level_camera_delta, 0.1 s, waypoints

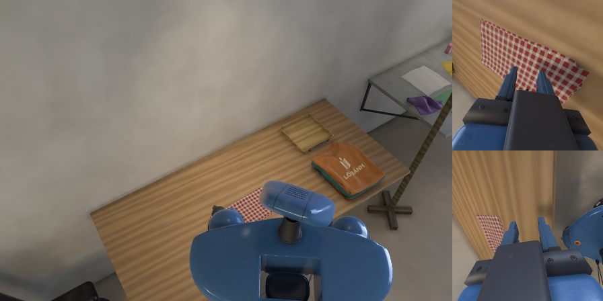R 393 1845 1018, -19 85 49, 50 52 -70, 41. L 6 1845 1049, 41 85 33, -65 53 -55, 40. Base. Camera 2741, -2 77 64, 100 3 0

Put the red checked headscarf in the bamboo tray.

R483500501499495497503 L499500509 B500500500
